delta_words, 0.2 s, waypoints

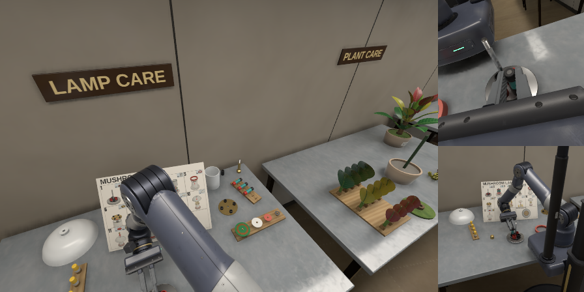R -210 700 222, 38 40 -83, -91 0 -42, 17. Base. Head -25 34. Camera 776, 0 56 83, 100 0 0

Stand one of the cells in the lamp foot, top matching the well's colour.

R down 2 tipaway 0 open 12 B500500500
